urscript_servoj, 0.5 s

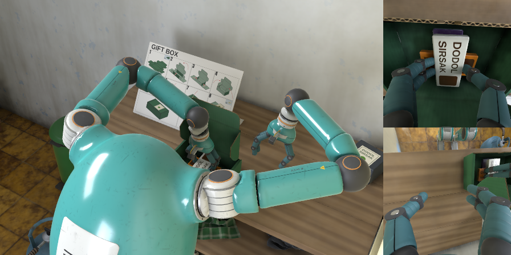R joints 104 86 -67 115 115 -86 -35, 423 -229 940, -14 21 -97, 4 98 20, 77, tips 0 -47 146, 12 46 147, -12 46 147. L joints 112 41 -86 118 78 -78 12, 405 2 809, 14 -3 -99, 2 100 -3, 51, tips 0 38 145, 12 -30 147, -12 -30 147. Torso joints 395. Base. Camera -673 -600 2032, 65 39 -65, 52 -86 0
servoj([1.8072, 1.5047, -1.1654, 2.0098, 2.0144, -1.5075, -0.6042]) # right
rq_move(100) # right
set_thumb([0.000, -0.047, 0.146]) # right
set_index([0.012, 0.046, 0.147]) # right
set_middle([-0.012, 0.046, 0.147]) # right
servoj([1.9462, 0.7190, -1.5079, 2.0601, 1.3533, -1.3601, 0.2075]) # left
rq_move(152) # left
set_thumb([0.000, 0.038, 0.145]) # left
set_index([0.012, -0.030, 0.147]) # left
set_middle([-0.012, -0.030, 0.147]) # left
set_torso([0.395])
set_base([0.000, 0.000, 0.0000])

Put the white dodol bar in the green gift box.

set_thumb([0.000, -0.048, 0.146]) # right
set_index([0.012, 0.047, 0.147]) # right
set_middle([-0.012, 0.047, 0.147]) # right
servoj([1.9467, 0.7183, -1.5083, 2.0595, 1.3534, -1.3609, 0.2077]) # left
rq_move(131) # left
set_thumb([0.000, 0.044, 0.145]) # left
set_index([0.012, -0.037, 0.147]) # left
set_middle([-0.012, -0.036, 0.147]) # left
